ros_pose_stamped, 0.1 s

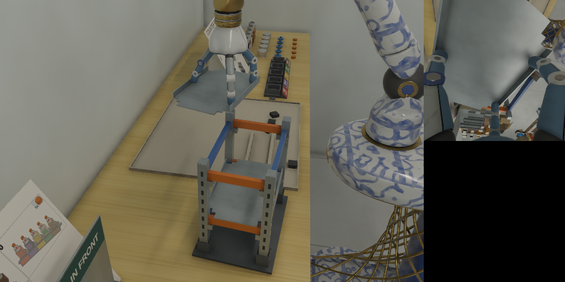R 505 192 334, -2 1 -100, -96 28 2, 141, tips 0 -91 142, 62 37 145, -62 38 144. Base. Camera 367 1050 749, 17 -82 -55, -98 -20 0
pose: {position: {x: 0.5052, y: 0.1919, z: 0.3340}, orientation: {x: 0.601, y: -0.799, z: -0.008, w: 0.004}}
gripper: {position: 0.1411}
thumb: {thumb_x: 0.0000, thumb_y: -0.0914, thumb_z: 0.1424}
index: {index_x: 0.0617, index_y: 0.0367, index_z: 0.1445}
middle: {middle_x: -0.0619, middle_y: 0.0378, middle_z: 0.1441}
base: {forward: 0.0000, left: 0.0000, turn_left: 0.000}

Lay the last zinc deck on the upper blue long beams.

pose: {position: {x: 0.4916, y: 0.2267, z: 0.3347}, orientation: {x: 0.628, y: -0.778, z: -0.008, w: 0.005}}
gripper: {position: 0.1421}
thumb: {thumb_x: 0.0000, thumb_y: -0.1133, thumb_z: 0.1266}
index: {index_x: 0.0685, index_y: 0.0519, index_z: 0.1398}
middle: {middle_x: -0.0679, middle_y: 0.0520, middle_z: 0.1397}
